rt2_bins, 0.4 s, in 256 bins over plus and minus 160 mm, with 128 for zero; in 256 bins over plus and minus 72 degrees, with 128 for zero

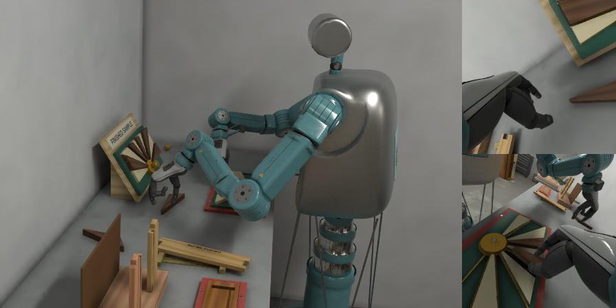R 433 -43 816, -26 -2 -96, -9 100 0, 9, tips 15 30 124, 15 63 125, 7 45 63. L 522 288 835, 0 0 -100, -85 -53 0, 28, tips 15 -17 124, 15 -77 125, 6 -43 74. Base. Camera -125 1620 1529, 29 -90 -34, -94 -33 7

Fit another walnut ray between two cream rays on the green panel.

0 128 128 128 128 128 128 255 128 128 128 128 128 128 128 128 128 148 173 128 128 128 158 180 128 128 128 128 128 128 128 128 128 128 128 128
